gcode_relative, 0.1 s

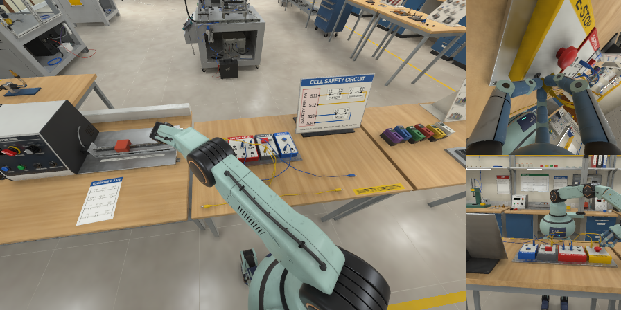R 524 249 73, -1 -70 -71, -2 -71 70, 7, tips 0 -10 142, 12 4 144, -12 4 143. Base. Camera 45 200 716, 58 -8 -81, -14 -99 0

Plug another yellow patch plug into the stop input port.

G91 G1 X0.1 Y0.5 Z-0.3 A0.0 B0.0 C0.0 S0.0
M100 (thumb) 0.0 2.3 -0.9
M100 (index) -3.0 -1.6 -2.1
M100 (middle) 3.0 -1.7 -1.6
